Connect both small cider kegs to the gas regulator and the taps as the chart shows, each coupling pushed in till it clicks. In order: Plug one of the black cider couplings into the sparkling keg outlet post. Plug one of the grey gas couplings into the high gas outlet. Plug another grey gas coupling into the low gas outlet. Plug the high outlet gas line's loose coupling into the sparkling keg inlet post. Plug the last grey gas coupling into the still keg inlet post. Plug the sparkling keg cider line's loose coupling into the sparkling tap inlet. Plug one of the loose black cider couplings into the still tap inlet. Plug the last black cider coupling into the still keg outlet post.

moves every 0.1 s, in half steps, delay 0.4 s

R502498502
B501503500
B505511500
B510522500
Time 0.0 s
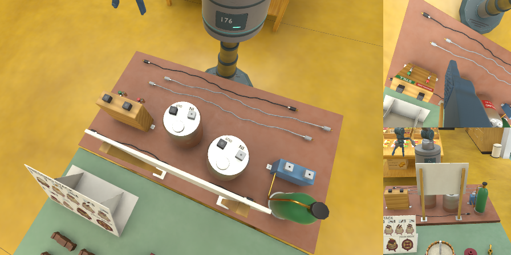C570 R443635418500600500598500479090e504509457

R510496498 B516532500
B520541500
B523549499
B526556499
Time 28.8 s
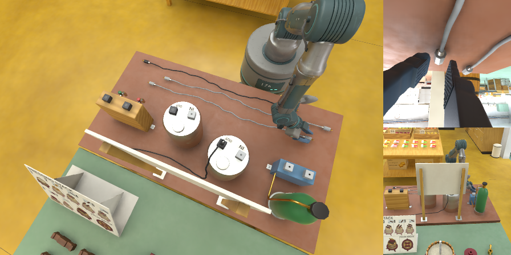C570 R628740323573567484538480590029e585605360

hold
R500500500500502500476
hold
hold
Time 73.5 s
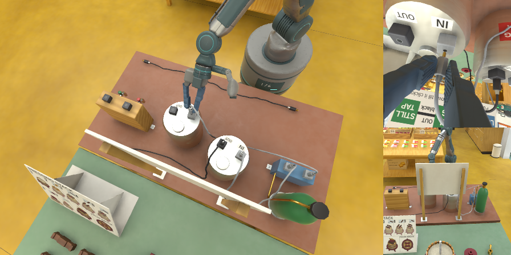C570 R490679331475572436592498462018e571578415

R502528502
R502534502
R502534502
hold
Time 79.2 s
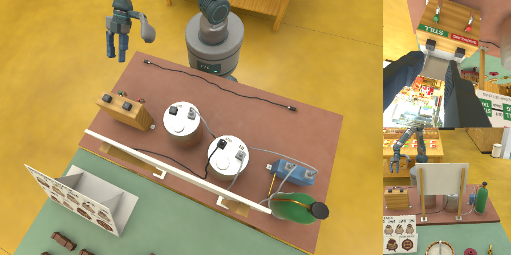C570 R415662382474572436592498461038e506573465

R498474498500504500500
R492450490500508498500
R471442469500514498500
R448450448502520498500
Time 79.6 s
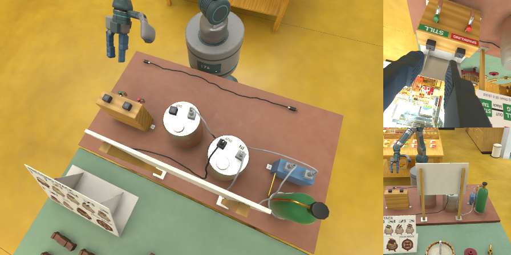C570 R414662382474572436592498461038e506573465

R431466435502522496500
R425476433500524496500
R423480435500526496500
R423480435498528498500
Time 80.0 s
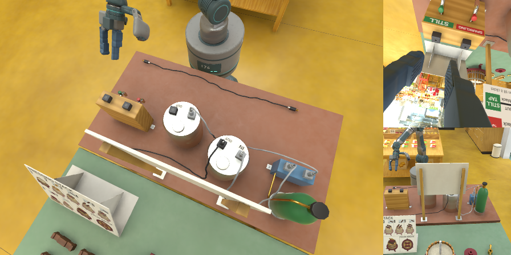C570 R410653378470573438589497454038e506573464

R423482435498530498500
R425488435498530496500
R431502433498530496500
R437518431498530496500
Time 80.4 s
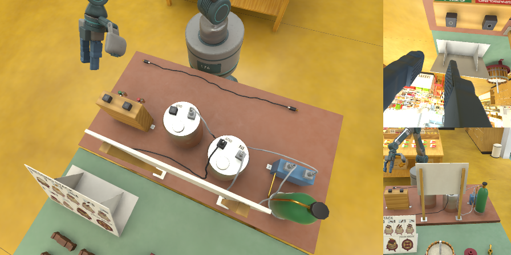C570 R393648363462575446578495438038e494576455

R453538428498532498500
R467554431498532498500
R485568439498532498500
R498578446496532498500
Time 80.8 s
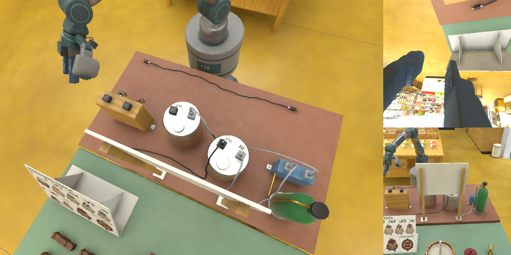C570 R378648348454577455563492422038e480582441

R508584452496532500500
R512586455496530502500
R516588459494530502500
R518588461494530502500
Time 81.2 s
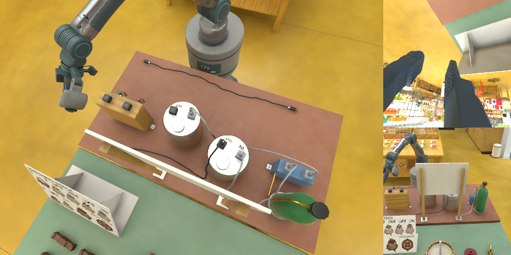C570 R371661334447578467542491410038e471593426

R520588463494530504500
R520590463494530506500
R523592465494528508500
R523592467494528508500
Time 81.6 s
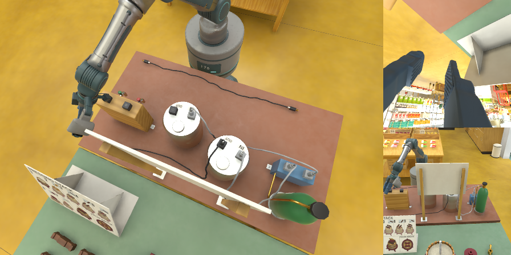C570 R374680324440577477521488403038e469602413

R525592469494526508500
R523592471496524510500
R523594473496522510500
R521592473496518510500
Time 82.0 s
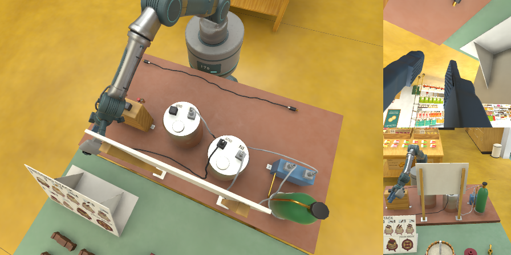C570 R378700316433573488500484401038e468614400

R513578479498512508500
R506558490500506504500
R502530498500502502500
hold
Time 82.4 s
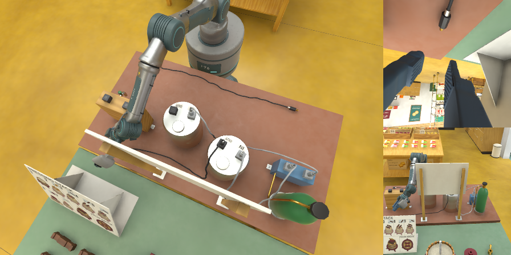C570 R382720310428569499484481403038e469631388

hold
hold
hold
R500514506500504500491
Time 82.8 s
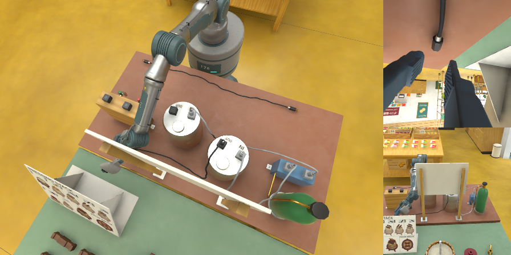C570 R383731307426567502480480404038e469644383

R496530510500506500500
R493544512500506500500
R491544512
R494536510500502500500
R496520506500502500496
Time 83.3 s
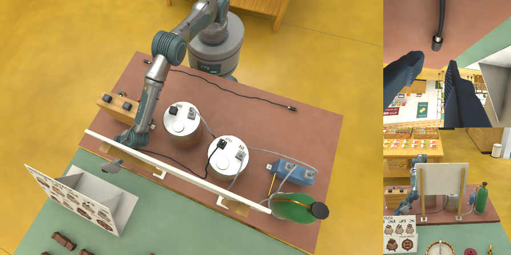C570 R383732308426567503479480404037e469645382

R500506504
R502500504
R502500504
hold
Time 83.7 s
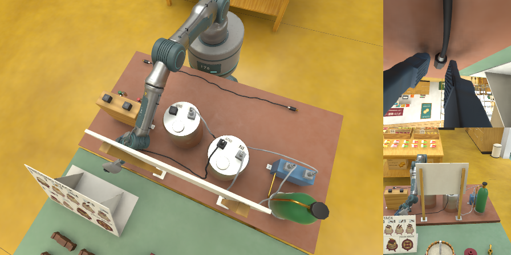C570 R381742310426567505476481405029e467652381

hold
R502500504498500500476
hold
hold
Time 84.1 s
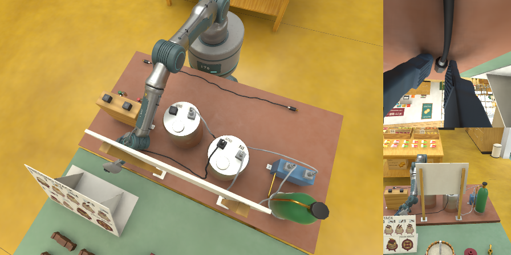C570 R381743310426567506475481405024e467653381

hold
hold
hold
R502478502
R502458502
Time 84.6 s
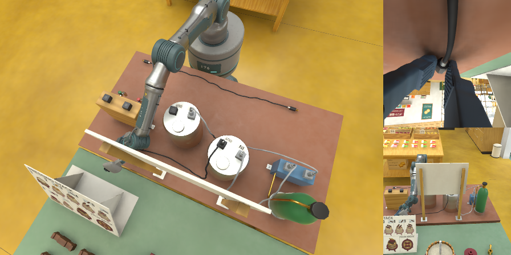C570 R381743310426567505475480405018e467653381

R504438500488500493500
R506434500475500483500
R506432500469500477500
R506436500469500475500
R508440498471500473500
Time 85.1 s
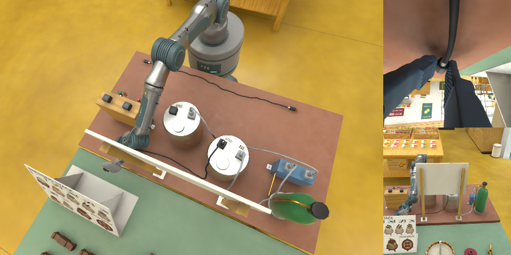C570 R381739310426567505476480405018e467650382

R508440500473502471500
R510438502473504471500
R510436502473506471500
R512434503475508471500
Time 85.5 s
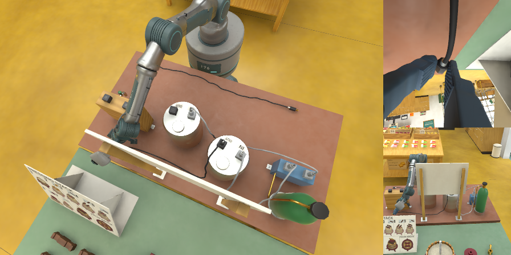C570 R382726310436576491472466411018e466633389

R516434505475508471500
R522434511473510471500
R529436517473510471500
R535442521475510471500
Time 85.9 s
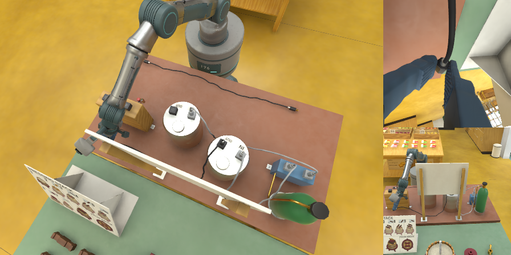C570 R383714309453585476461456419018e464622398

R539450522475508471500
R543456526475508471500
R543460530477508469500
R545462532479506467500
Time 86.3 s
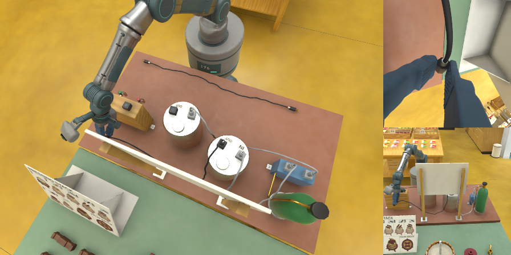C570 R387701311469587463445451432018e463612406

R543464534481504465500
R542466536482504465500
R542466538486502463500
R542464540490502460500
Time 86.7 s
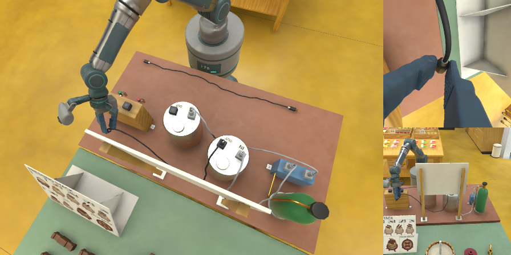C570 R395692317484584449431453445018e465602416

R542462542492500460500
R542460546494500460500
R542464550498498462500
R538480546501498470500
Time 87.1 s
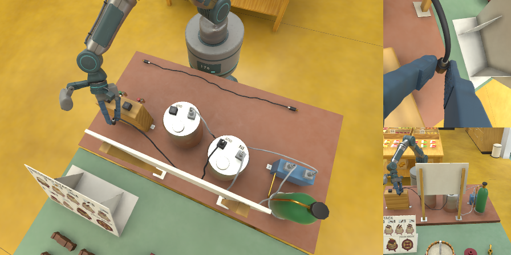C570 R403684324503579439419466453018e466597424

R532496539501498480500
R521502523501498488500
hold
hold
